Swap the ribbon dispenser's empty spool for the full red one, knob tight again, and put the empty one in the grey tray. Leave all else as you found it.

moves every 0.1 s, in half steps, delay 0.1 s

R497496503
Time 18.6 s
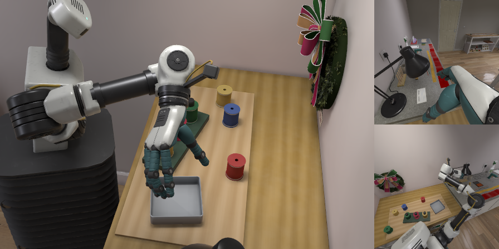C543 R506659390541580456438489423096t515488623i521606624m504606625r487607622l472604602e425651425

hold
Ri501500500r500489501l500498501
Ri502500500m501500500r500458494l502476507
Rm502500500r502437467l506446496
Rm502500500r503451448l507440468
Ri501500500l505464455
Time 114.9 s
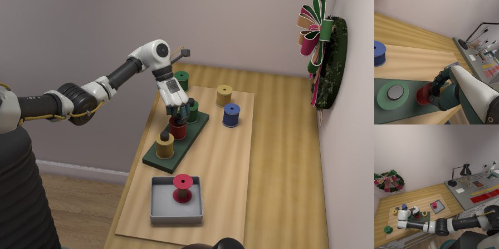C543 R502734519501600500557500418023t514527624i524565626m506566626r490543556l478542551e429694485

R496498499499512501500t501495500i500505500m500505500
R494498497499480501500t501495500i500506500m500505499r500498504l500498504
R496494499499452501500t500497500i500504500r500499503l500499503
R494496497499424501500m500501500r500498507l501498505
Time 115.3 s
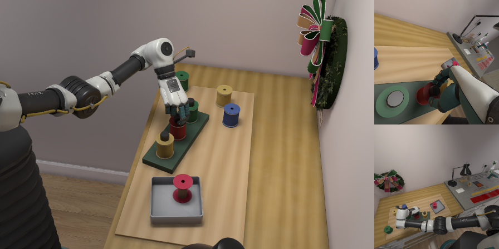C543 R502734519500600500550500413034t515522624i524571626m507572625r490542558l478540553e431689486

R496496499500408500500l501500503
R496498499500396500500r500500504l500500503
R497496500500390500500r500500502l500500502
R499496499499388499500r500500502
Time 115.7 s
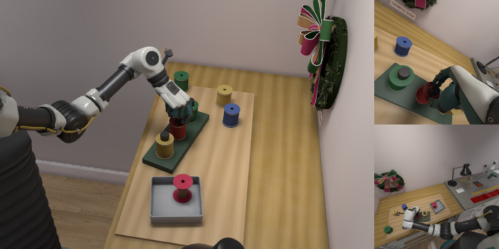C543 R502734519500600500588500452036t515521624i524572626m507572625r490540564l478540557e422705479

R499496499500388497500l501500501
R499496499501388499500l501500501
R497496500500388500500
R497496500500388500500l500499501
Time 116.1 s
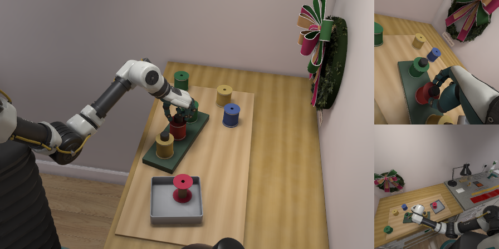C543 R502734519500600500594500535036t515521624i524572626m507572625r490540566l479540559e420715467

R497496500500386500500
R497496500500386500500
R497496500500386500500
R497496500499388501500
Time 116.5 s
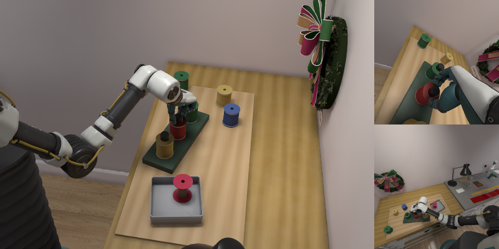C543 R502734519501600500542500591036t515521624i524572626m507572625r490540566l478539559e431716455

R497496500499388501500
R497494500499388501500
R497496500500394503500
R497494500500406503500
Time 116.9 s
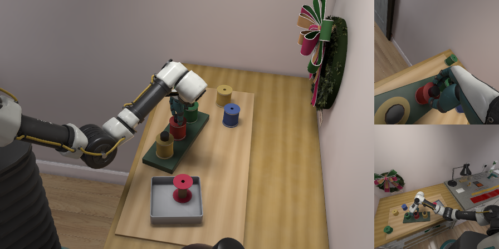C543 R502734519501600499468501595036t515521624i524572626m507572625r490540566l478539559e446705455

R496494499500422500500t500501500i500498500m500498500
R496494499500448500500t500510500i500494500m500490500
R497496497500474500500t500510500m500495500
R497496497500492500500t501500500i500494500m500494500
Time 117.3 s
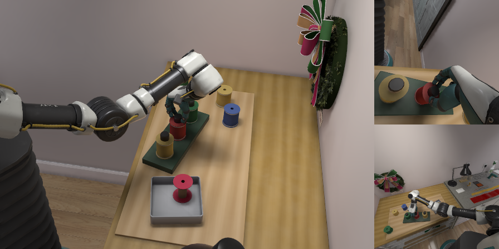C543 R502734519500600500429500570027t515525625i524568626m507566626r490540566l478539559e453689465

Rt500502499i499499499m500498499
Rt502519494i498491497m499490496r500500499l501501499
Rt504536486i498484495m499484493r500500497l501500497
Rt506544479i497479492m499480490l501500497
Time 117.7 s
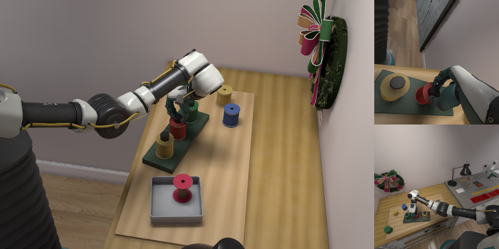C543 R502734519500600500428500569022t515527624i523565625m506564625r490540565l479539559e454688466

Rr500500497l501500497
Rt505539482i497481493m499481491r500500497
R494496500500514500500t503532487i498485495m498485493l500500498
R494496500500538500500t503529489i499487495m498487494r500500497l500500498
